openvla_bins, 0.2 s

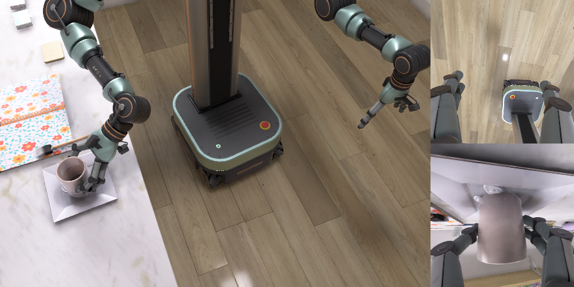R -354 84 1003, -66 72 24, 58 68 -44, 67, tips 0 -44 145, 12 40 146, -12 39 146. L 513 -87 1213, 1 55 84, -88 39 -25, 126, tips 0 75 145, 12 -74 147, -12 -74 147. Camera 1685, 0 -55 -84

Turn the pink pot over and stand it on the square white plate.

128 126 126 128 128 128 105 128 128 128 128 128 128 128 128 128 128 128 128 128 128 128 255 128 128 128 128 128 128 128 128 128
